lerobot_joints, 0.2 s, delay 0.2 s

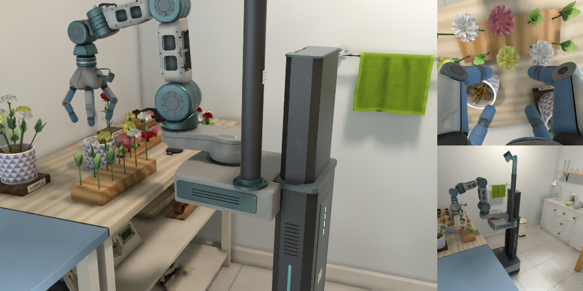R joints -10 0 -4 117 3 67 -31, 517 75 1019, 0 -2 -100, 78 62 -1, 81, tips 0 -50 157, 50 0 157, 0 50 158, -50 0 158. Torso joints 584. Base. Camera -454 1178 1385, 41 -86 -31, -90 -43 1
{"j1.pos": -10.4, "j2.pos": -0.1, "j3.pos": -3.7, "j4.pos": 116.8, "j5.pos": 3.1, "j6.pos": 66.8, "j7.pos": -31.0, "grip.pos": 51, "thumb_x.pos": 0.0, "thumb_y.pos": -50.0, "thumb_z.pos": 157.3, "index_x.pos": 50.5, "index_y.pos": 0.0, "index_z.pos": 157.5, "middle_x.pos": 0.0, "middle_y.pos": 50.4, "middle_z.pos": 157.7, "ring_x.pos": -50.5, "ring_y.pos": 0.0, "ring_z.pos": 157.7, "t1.pos": 584.4, "forward.pos": 0.0, "left.pos": 0.0, "turn_left.pos": 0.0}

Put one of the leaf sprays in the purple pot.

{"j1.pos": -20.4, "j2.pos": -2.0, "j3.pos": -11.2, "j4.pos": 123.2, "j5.pos": 1.3, "j6.pos": 68.2, "j7.pos": -21.0, "grip.pos": 44, "thumb_x.pos": 0.0, "thumb_y.pos": -43.8, "thumb_z.pos": 156.7, "index_x.pos": 42.6, "index_y.pos": 0.0, "index_z.pos": 156.4, "middle_x.pos": 0.0, "middle_y.pos": 42.1, "middle_z.pos": 156.6, "ring_x.pos": -42.8, "ring_y.pos": 0.0, "ring_z.pos": 156.5, "t1.pos": 584.1, "forward.pos": 0.0, "left.pos": 0.0, "turn_left.pos": 0.0}
